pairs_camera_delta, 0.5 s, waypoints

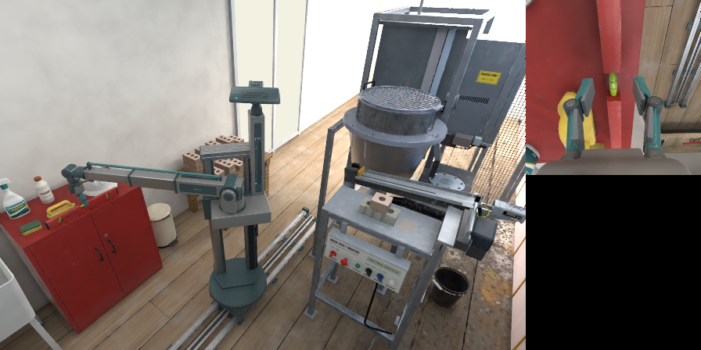R -1139 169 1871, 1 84 54, 80 32 -50, 52. Base. Camera 2127, 0 -84 -55

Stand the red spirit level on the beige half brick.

position x=-4 y=+36 z=+17 | base forward=+0 left=+0 turn_left=+0.0
